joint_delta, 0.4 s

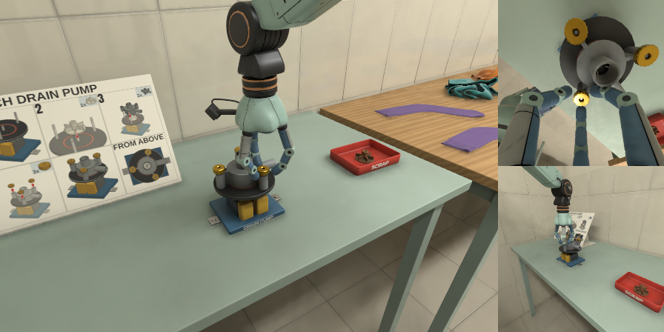R joints -31 17 91 -7 62 81, 423 250 135, 0 -1 -100, 69 -73 0, 33, tips 0 -24 147, 21 12 147, -21 12 146. Torso joints 155. Camera -51 311 422, 86 -6 -51, -10 -99 -5

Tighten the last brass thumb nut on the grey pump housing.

R500502502500495501491t500506500i496498500m504497500
